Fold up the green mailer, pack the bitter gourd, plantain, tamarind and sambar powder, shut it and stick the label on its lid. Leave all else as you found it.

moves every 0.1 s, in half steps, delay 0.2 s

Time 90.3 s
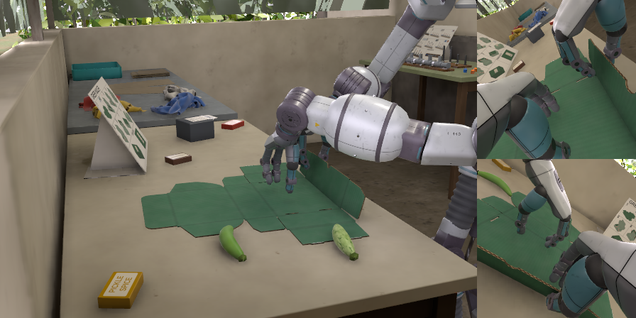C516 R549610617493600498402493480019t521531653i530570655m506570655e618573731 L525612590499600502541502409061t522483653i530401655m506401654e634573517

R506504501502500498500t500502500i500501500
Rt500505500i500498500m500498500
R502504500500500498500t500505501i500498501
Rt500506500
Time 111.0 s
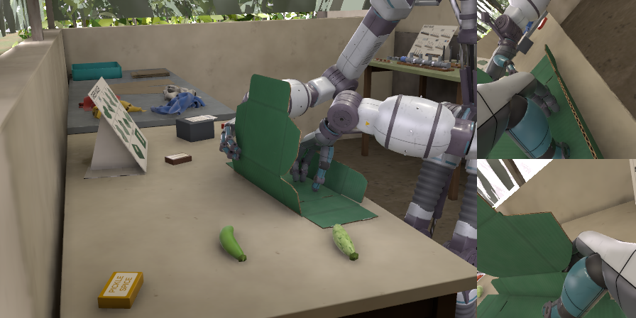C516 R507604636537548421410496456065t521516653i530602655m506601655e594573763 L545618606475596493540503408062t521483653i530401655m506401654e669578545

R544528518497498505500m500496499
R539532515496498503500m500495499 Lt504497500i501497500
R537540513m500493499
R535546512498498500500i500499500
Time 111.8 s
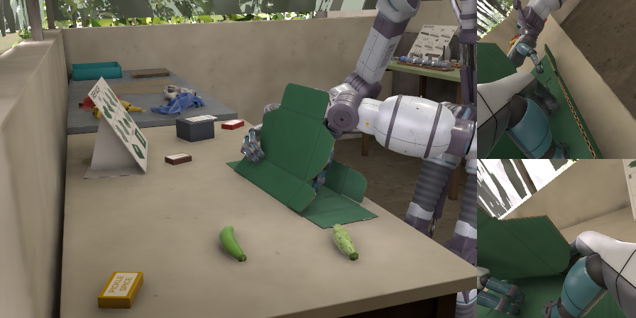C516 R523612643531546417411483458068t521516653i530600655m509609654e617579765 L545618605474596492539503408062t521483653i530400654m506401654e669578545

R497514493506496489500m495477499
R481488485509498482500i499494500m494474498 Lt506497501
R461472477509498482500i499494500m494473497
R448466473507498484500i499498500m496476496
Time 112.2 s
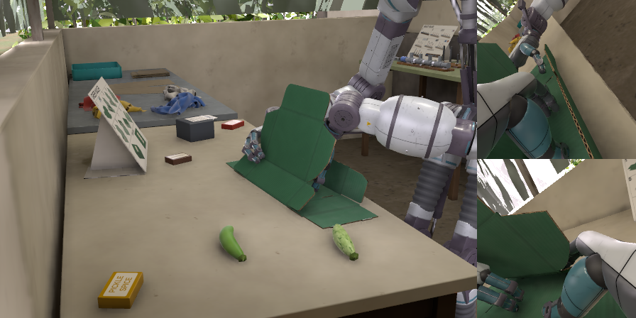C516 R523612643530546417412481457068t521516653i530601655m510609655e620581763 L545618606474596492540503408062t520483653i529401654m506401654e670578545

R442472474506498487500i500501500m498482496
R443484476506500491500e428480495 Lt506497501i501497501
R453512480506504509500m499497499e472502481
R467538486502510534500m499503501e523530463
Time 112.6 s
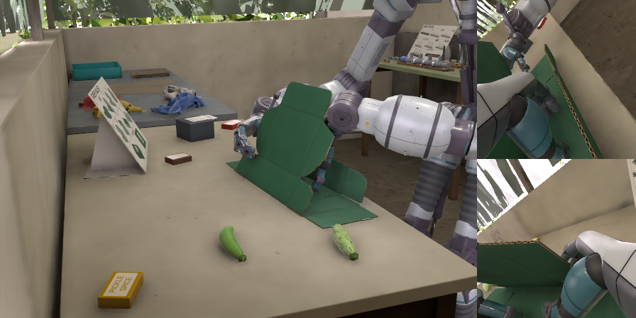C516 R514605638535546419411490456055t521516653i530598655m505585652e607577765 L545618606475596492539503408062t521483653i530401654m506401654e669579545

R479558488501514547500m499506502
R481562487501514549500 Li501497501
R484554491500510533500m499507501
R491544494m502509501
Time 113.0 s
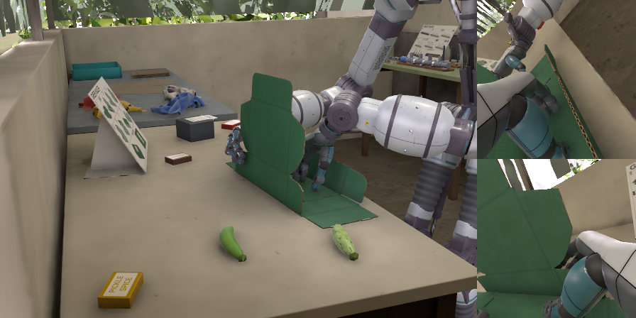C516 R507612636518554418413470461056t521516653i530599655m503588653e608581758 L545617606475596492539503408061t521483654i530401655m506401654e669578545

R493538497500500502500m502509501
R497542496t499500500
R497548493t496499500m501503501 Li500497501
R498552488t491497500 Lt506498500
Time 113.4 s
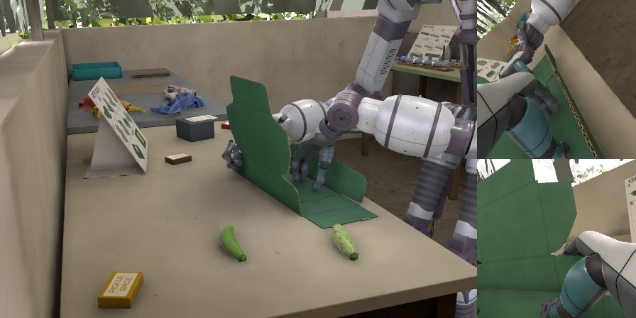C516 R505618636511555417416461463059t527518653i530600655m505597654e614587749 L545617606475596492539503408061t521483654i530401655m506401654e669578545

R499548486t488495501
Rt487492501
Rt482489502 Lt507497500
R500534478499504506500t479487501 Li502495501
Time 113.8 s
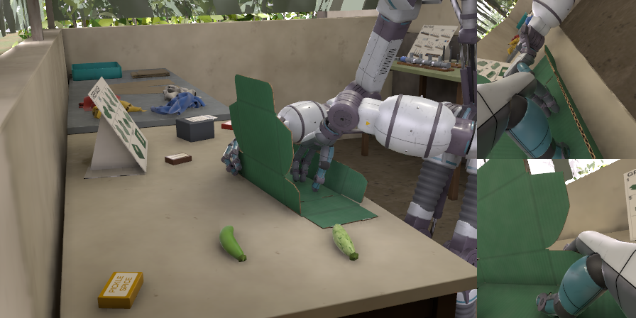C516 R505621637513555418415463462055t537524652i530600655m506599655e613587749 L545618606474596492539503408062t520484653i529402655m506401654e669578545

R502532477t476485501i500499500
Rt473485500 Lt507496500
Rt471483500 L497542494i502495500
Rt468483499 L498508488501498496500t508496500i502495500
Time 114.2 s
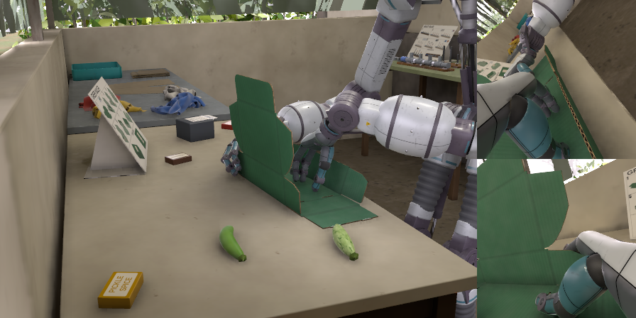C516 R504621637513555418415464462055t537524652i530599655m506599655e612587749 L545618606474596493539503408062t520484653i529402655m506401654e669578545

Rt464482497 L498464480503498493500i502495500
Rt461482496 L499428462511488484500t507499501
Rt463481497 L499412441523476471500t498502500i499502499
Rt462482496 L506426426533470461500t494503500i499504499
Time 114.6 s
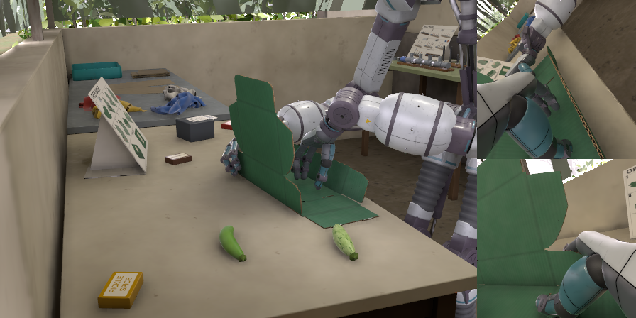C516 R504620637514555418414465462058t535521653i530599655m506599655e612587750 L546613604477597494540504408061t528480653i531397655m506401654e669578543

L507436417535470459500t494503500i499504500
Rt462482495 L506450413535468459500
Rt461482495 L505466411535466461500t498501500
Rt477491499i500498499m500499499 L504486412534460467500
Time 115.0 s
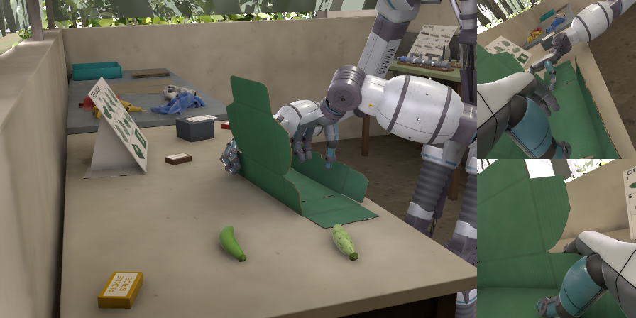C516 R504620636513555417414465463060t532518653i530599655m506599655e612587749 L549597590502599513560509420062t523483653i530400654m506401654e667572536

Rt487500500i500496499m500497499 L502504412534456473500
Rt490506500i500494500m500496499 L502520412532454478500
L499524411533452479500
Ri500495500m500496500 L500526413533452479500
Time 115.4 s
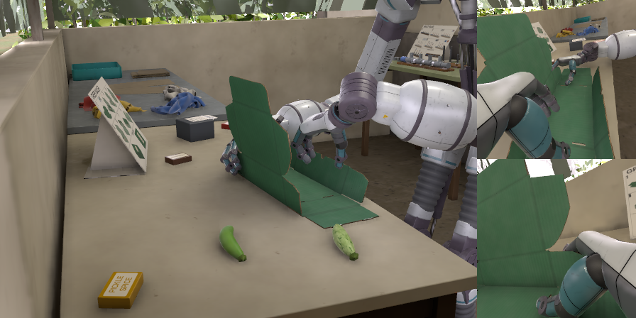C516 R504621637514555418414465462055t535521652i530597654m506597654e612587750 L551593573515591539582511443062t521483653i530401655m506401654e671570533

Rm500496500 L502530414532452478500
Ri500497500 L501532420530452478500
Rt483495501 L497534429530452478500
R502528491t483494501i500498500 L484538446526452477500
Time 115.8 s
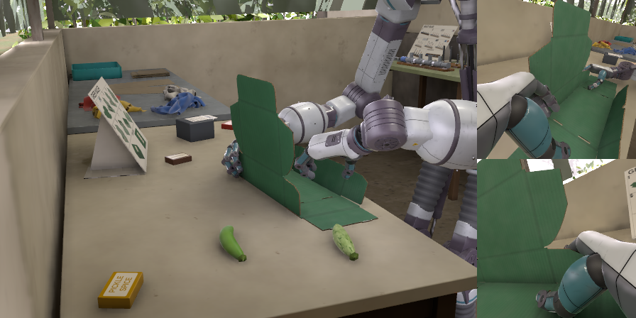C516 R504622635513555417415463463044t538528652i530593654m506593654e613588748 L551596556510576564597507477062t521483653i530401655m506401654e680571533

Ri500499500 L469544463523452473500
Rt483493501 L455548488519450472500
L449552510517452470500
L447552541512466479500
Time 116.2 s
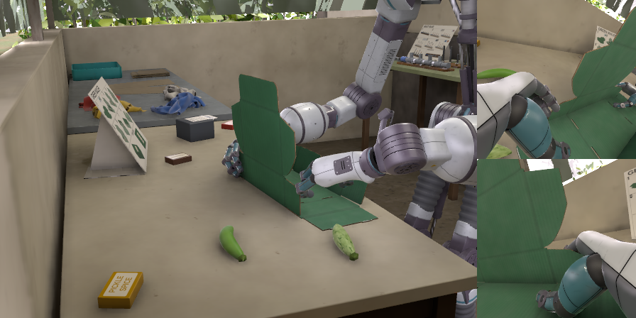C516 R504622635512555417415463463044t538528652i530593655m506592654e614588747 L547602547498562579599491510062t521483653i530401655m506401654e683573535

L448550567504484491500
L471538563
Rt483493502 L503518538
L532508516496498501500
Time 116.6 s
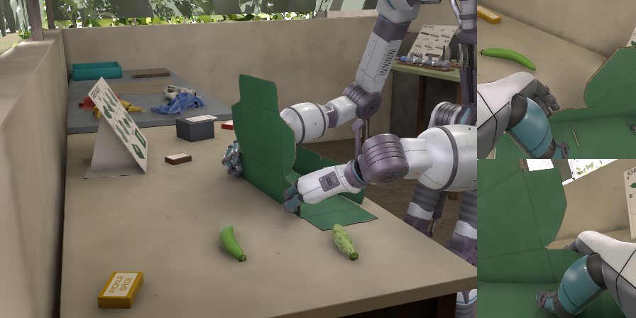C516 R504622635512555417415463463044t539528651i530593655m506592654e614588747 L536610556489556582593478528062t521483653i530401655m506401654e680578541

L543506514496496503500
L544508518496494503500
L539506525496494503500
L535506534495492505500
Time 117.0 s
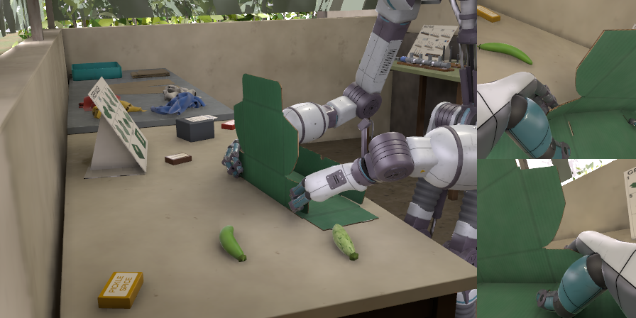C516 R504622635512555417415463463043t539529652i530592655m506592654e614588747 L543611560486558580593480531063t521483653i530400655m506401654e686580543

L530506541495492505500
L524506552494488509500i500504499e554524547
L514504564490482514500
L502502573489478516500i500504499
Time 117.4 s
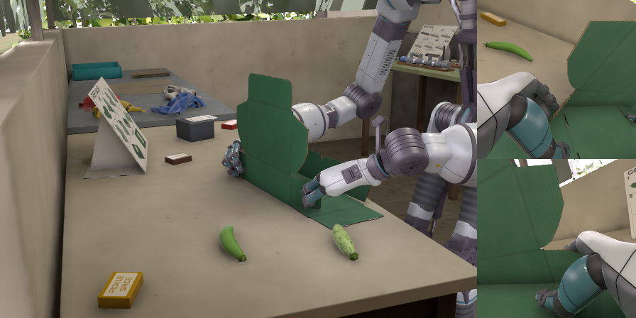C516 R504622635512555417415463463042t539529652i530592655m506592654e614588747 L550612566479561576591485538063t521483653i530398655m506401654e699582547

L490498573487478517500i500503500
L477498570490478510500
L465496564493476503500
L456496555496476499500
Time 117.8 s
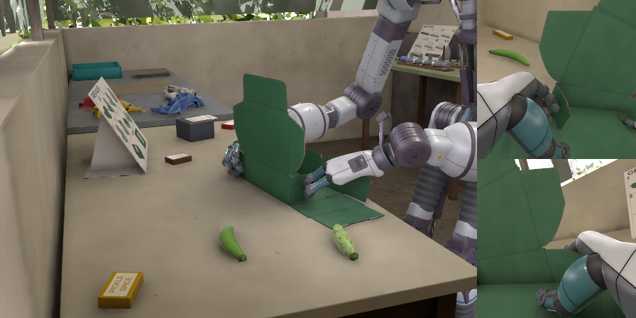C516 R504622635512555417415463463042t539529652i530592655m506592654e614588747 L550611580460563566585499552061t521483653i530402654m506401654e708589563

L448500549497476496500e454532611
L449502534497478496500e457518571
L454504523497482496500i500498501e462510534
L463504511498488498500e470504512
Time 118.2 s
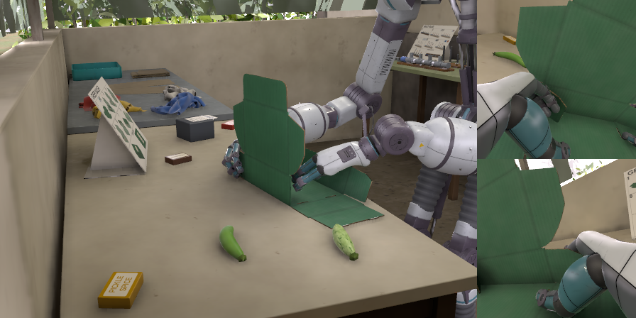C516 R504622635512555417415463463042t539529652i530592655m506592654e614588747 L541610590450565557575500566061t521483653i530403654m506401654e703597586

L474504505498492498500e478502504
L500486480491510496500m500499500e491494465
L529468452482534489500e502480406
L547454428477548488500e511458343
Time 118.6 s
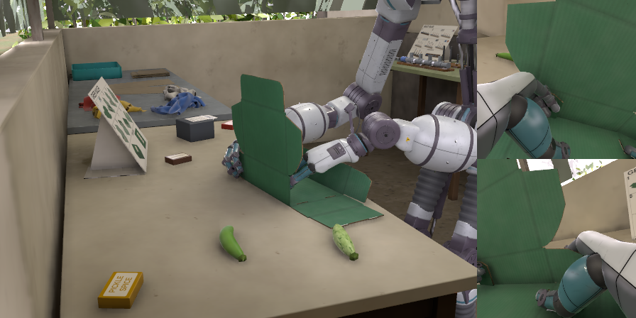C516 R504622635512555417415463463042t539529652i530593655m506592654e614588747 L535610592447567552570500571061t521483653i530401655m506402654e697598591

L552452423477552486500e513436314
L555452424477554486500i500499499e509420315
L554452429477554486500
L558458440477554488500
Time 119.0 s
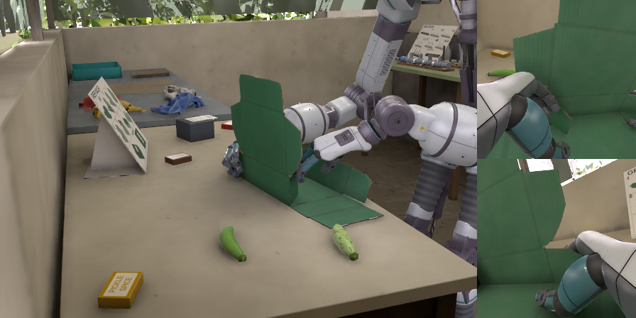C516 R504622635512555417415463463042t539529652i530593655m506592654e614588747 L546601579469579553589504546062t521483653i530401655m506401654e698591565

L560464450476552492500
L565474465474550501500
L569484479473550509500
L573490488472550513500
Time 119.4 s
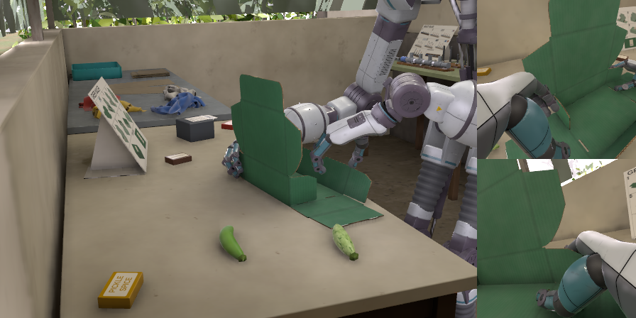C516 R504622635512555417415463463042t540529652i530593655m506592654e614588747 L560593567492590544599504511062t521483653i530401654m506401654e700574536

L576490492472548515500
L575496498472548515500
L574506506472548513500
L575520518468544514500
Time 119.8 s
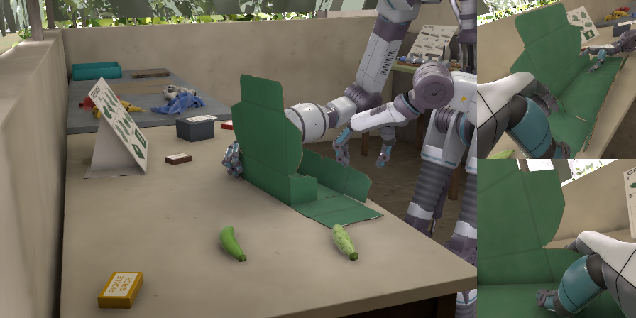C516 R504622635512555417415463463042t540529652i530593655m506592654e614588747 L576591564494596526596513476062t521483653i530401654m506401654e712562525

L573532533465540517500
L567548544461536520500
L554562547461534522500e554494518
L525576536468530512500e519518523
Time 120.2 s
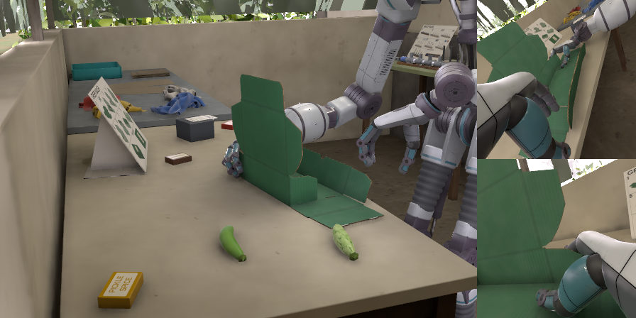C516 R504622635512555417415463463042t540529652i530593655m506592654e614588747 L591595568486599504582514445062t521483653i530401654m506401654e726552520

L494584522477524498500e478540523
L481560508486514492500
L489528504495506495500
hold
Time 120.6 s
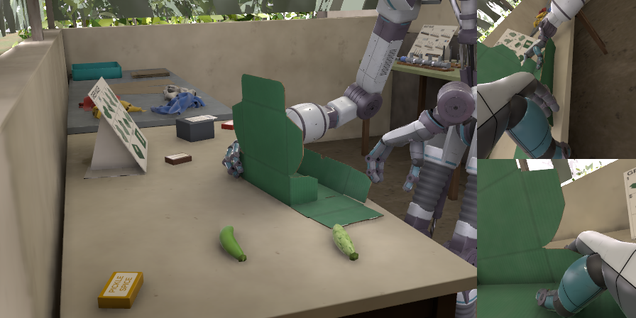C516 R505622635512555417415463463042t540530652i530593655m506592654e614588747 L595611574479597487569505428062t521483653i530401654m506401654e730554524

L500502500
hold
hold
L494502499
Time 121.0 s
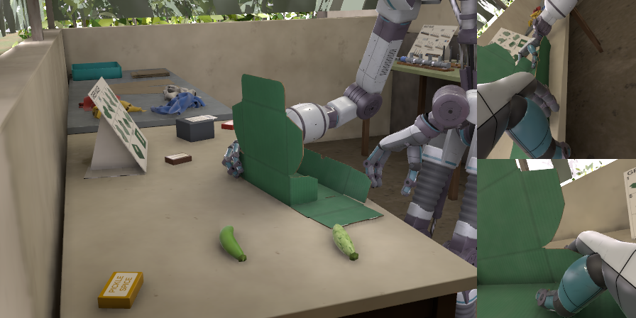C516 R504622635512555417415463463042t540530652i530593655m506592654e614588747 L595612574480597486568504427062t521483653i530401654m506401654e728556525

L493502497
L493502497
hold
hold
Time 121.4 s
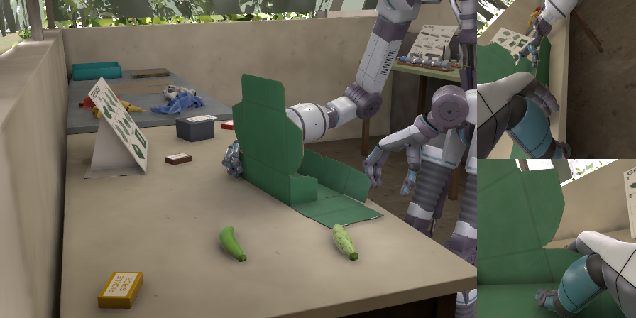C516 R504622635512555417415463463042t540529652i530593655m506592654e614588747 L594612574480597486568504427062t521483653i530401654m506401654e728556525

Rt487490502 L496506501
R501524494i500501500m500501501 L493524503500494500500
R498524492t487491502 L489538504500490500500
R497522493t486489502i500504500m500505501 L477526494
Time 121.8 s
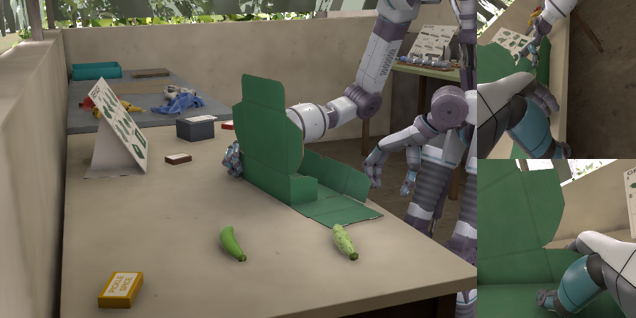C516 R504622635512555417415463463042t540529652i530593655m506592654e614588747 L594612574480597486569504427062t521483653i530401654m506401654e727557525

R496522491t486485501i500508500m500509500 L460500483
Rt483480501i500511500m500512500 L446488472502504502500
Rt480478501i500511500m500508500 L437488469507510503500
Rt477477501i500508500 L432484472516516497500
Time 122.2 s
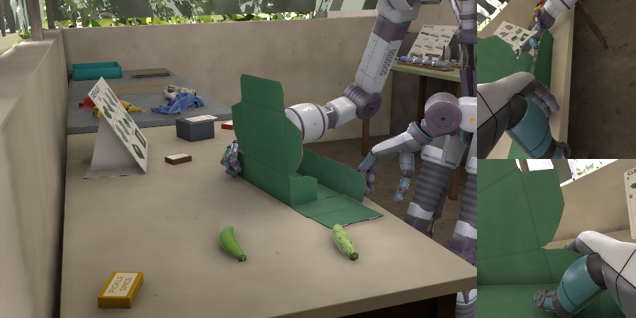C516 R503622635512555417415462463052t541526652i530598655m506598655e613588746 L588616572480597485571504430062t521483653i530401654m506401654e725561528

R505524495t474476500 L429478481526520489500
Rt471475499 L426476494536526485500e393510486
Rt468474498i500499500 L426478506538528485500e388520501
Rt465473498i500498500 L433482523529530490500m499498501
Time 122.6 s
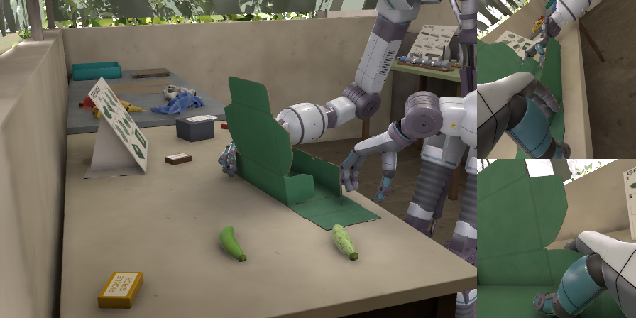C516 R503621634511554417414463464064t540522652i530608655m506604655e613588746 L575612568483598500562511423062t521483653i530401654m506402654e710560523

Rt476488501i500499500m500499500 L441486534516528497500
Rt482497501i500497500m500497500 L456494545503522495500m499497501
Rt484504500i500493500m500496499 L465496553498514490500m500499500
Rt483502500m500496499 L480500557493506487500i500498501m500500499
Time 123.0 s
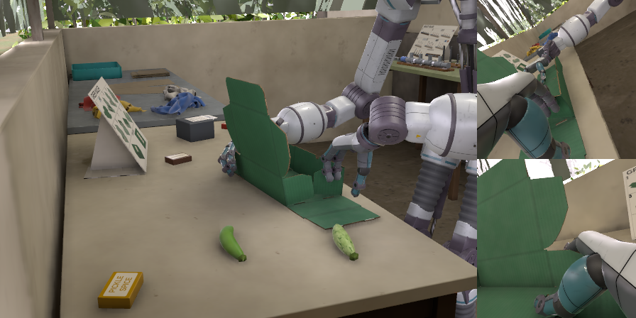C516 R503621634512554417414464464064t539521653i530607655m506604655e612588747 L563608574490597520546522414061t521483653i530402654m505400655e690564524

Rt482501500i500493500m500494499 L494504556491502487500
Rt481499501m500495500 L507510548492500489500i501498501
Rt481497501 L512512541494500489500
Rm500497500 L514512530494500491500i501499500
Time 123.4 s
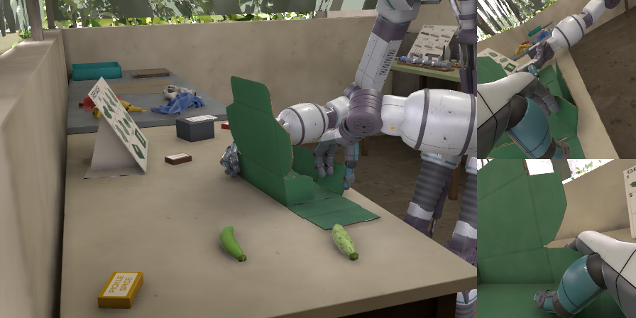C516 R504622635512555417414463463051t541527652i530600655m506598654e613588747 L561608585499599515544514411062t521483653i529401655m505400654e679566527

Ri500499500 L511508514495502495500
Rt481496501 L492498461505500507500
L475484413518498521500
L489472431534490530500i500500499
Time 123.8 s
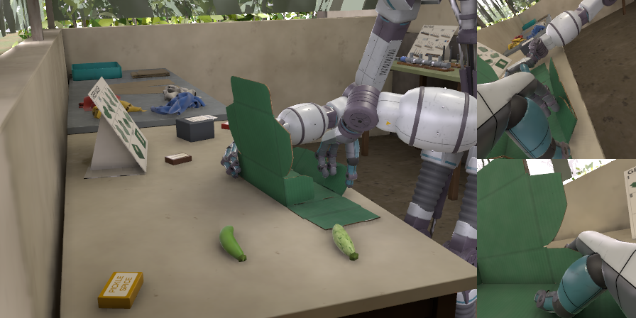C516 R504622635512555417415463463049t541527652i530599655m506594654e613588747 L564609590503599511544509411063t521483653i530400655m505400654e677566528

Rm500500501 L517468484545482534500i500501499
Rt481496502 L551474531545472534500e639510514
L565478553541466531500e653486503
L559492572534462526500e641494522
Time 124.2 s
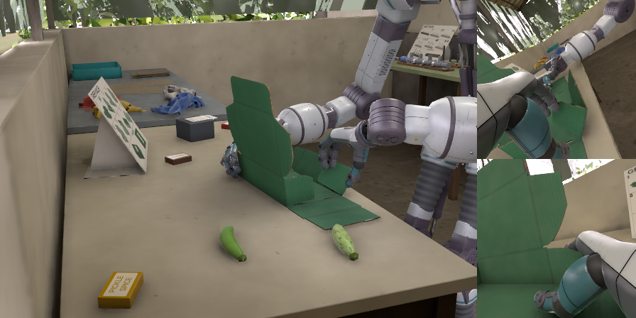C516 R504622635512555417415463463049t541526652i530599655m506594654e613588747 L564603581480592535546540421062t521483653i530401654m505400654e690567528

Rt481495501i500501500 L538504582526462521500e613524560
L508510574519472515500e566548579
L480508553512482512500e519548568
L461504520e484532536
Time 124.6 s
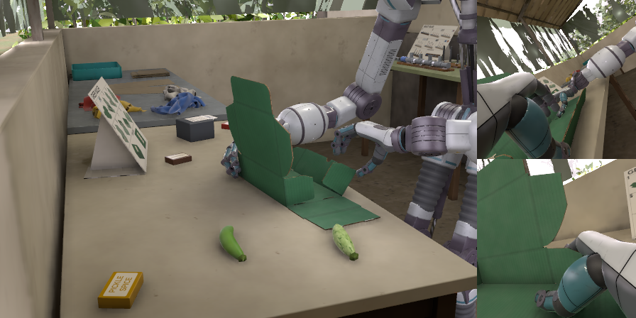C516 R504622635512555417415463463049t541527652i530599655m506594655e613588746 L574600596456578545555563445062t521483653i530401654m505400654e717567532

L456500494e469516508
L455496478
L462500481
L492500489500504502500
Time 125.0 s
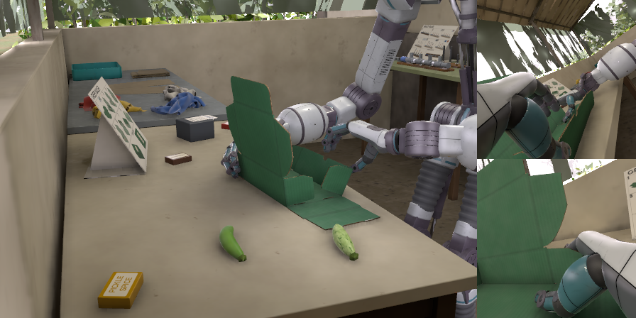C516 R504622635512555417415463463050t541526652i530600655m506594655e613588746 L566600600450574545555567450062t521483653i530401654m505400654e717574541

L525502491503508504500t500498500i499501500m500501500
L544502463505516505500t500495500i499505500m500505500
L547502426507520507500t500491500i500508500m500508500
L540502401509524506500t500489500i500511500m500510500
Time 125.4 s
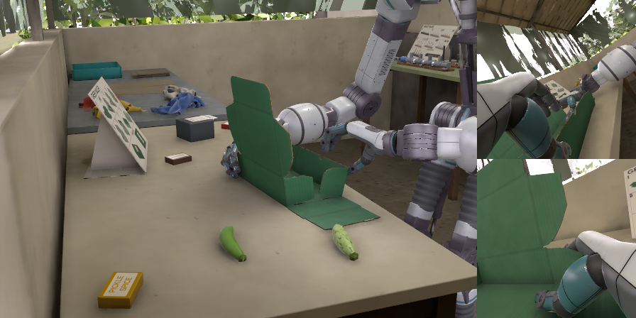C516 R504622635512555417415463463050t541527652i530600655m506594655e613588747 L567600597451573548552569449061t522483653i530401654m505401654e715575541

L533506396511526506500t500489500i500511500m500511500
L521508394511524506500t500490500i500511501m500511501e469492477
L512514394513522506500t500490500i500509500m500510500e456492474
L502520392513522506500t500498500i500501500m500501500e438494473
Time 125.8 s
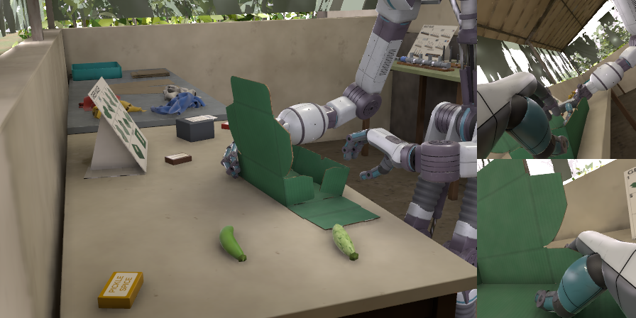C516 R504622635512555417415463463050t541527652i530600655m506594655e613588746 L576599578456567560539575446037t522471653i530414654m505413654e717573540

L493524391511520504500i500501500m500501500
L484530395509516502500t499500500i500502500m500502500
L479534398506512501500i500501500m500501500
L473542403t500492498i500504499m501503499
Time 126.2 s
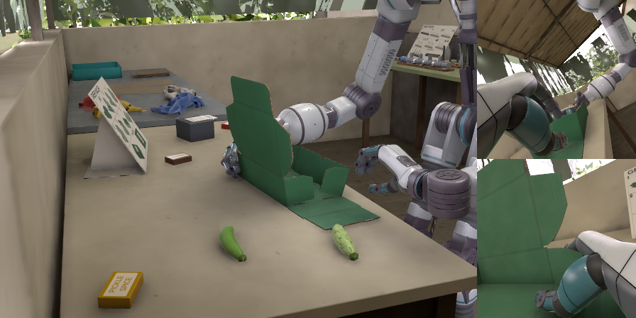C516 R504622635512555417415463463050t541527652i530600655m506594655e613588747 L577603557462559571527581448028t522467653i530418655m505418655e707573535

L471542412t500497500i500501500m500501500
L477530445t501496499i500503500m500502500
L488514478t500502501i500499501
Lt500501500
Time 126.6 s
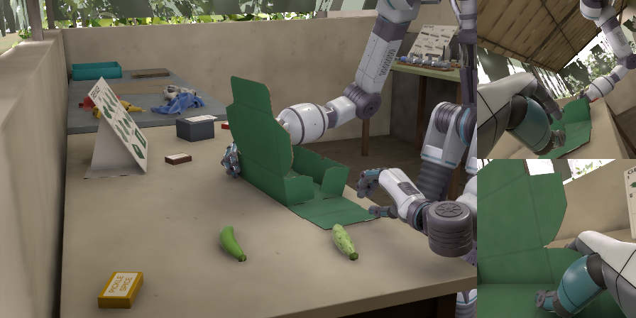C516 R504622635512555417415463463049t541527652i530600655m506594655e613588747 L573610538464556574524583449020t521462653i530422654m506421654e689572532

Li500499500
L495504497
L489514494500502500500
L482524491500504500500
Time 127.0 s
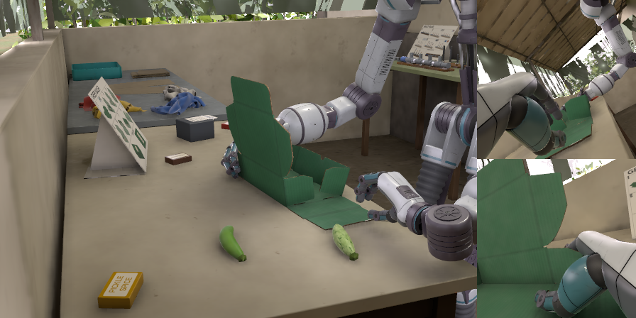C516 R504622635512555417415463463049t541527652i530600655m506594655e613588746 L572611537464557574525582448021t521463653i530421655m506421654e687571532

L478530492500504500500e455494496
L478528494500504498500
L479518506
L482508522
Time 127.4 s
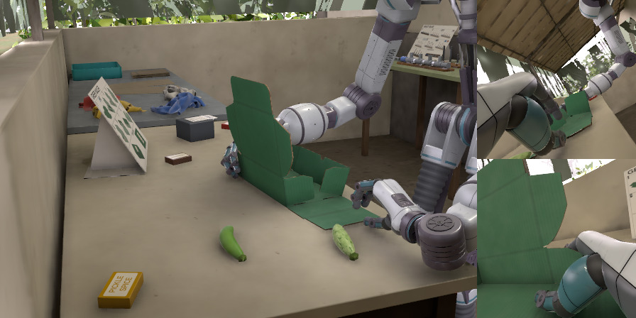C516 R504622635512555417415463463050t541527652i530600655m506594655e613588747 L569615536466557575523582448021t521463653i530421655m506422654e680571532

L481504530
L483504530t499503501
L487504519500500500500
L492506514t499502501
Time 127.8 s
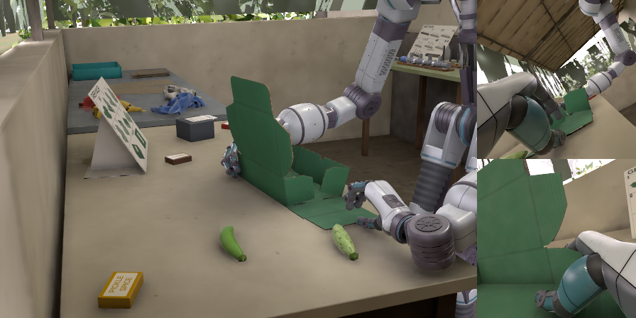C516 R504622635512555417415463463048t540528652i530600655m506594655e613588746 L566616540467557575524582448019t522461652i530421655m506422654e677571533

hold
hold
L490510514
L491508516
L491502516t499500500
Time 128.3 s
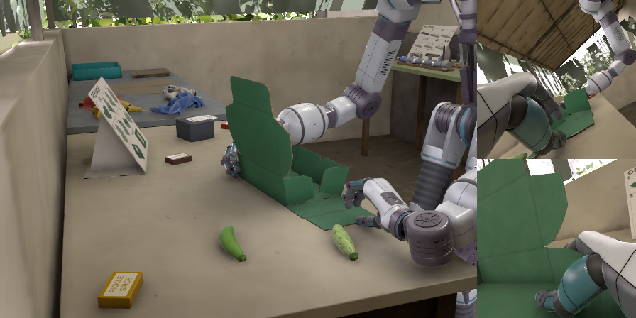C516 R504622635512555417415463463048t540528652i530600655m506594655e613588746 L566615540467558574524581447022t521464653i530421655m506422654e678571533

L490494514t499499500
L490490514t500497500
L490488512
L490484510t501491499
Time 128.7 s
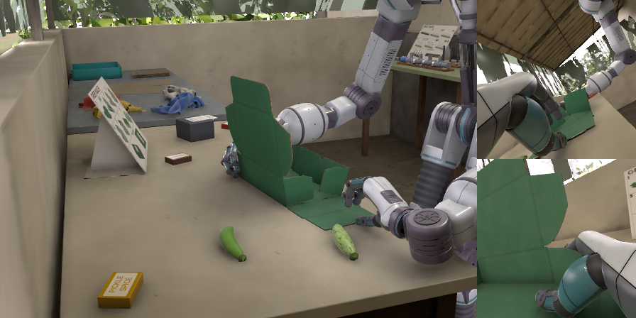C516 R504622635512555417415463463048t540528652i530600655m506594655e613588746 L566614541467559574524581447026t521468654i530421655m506422654e679571533

L490482512t501488498
L488480514t501486498
L487478519t501485497
L486478523t501484497e504500499
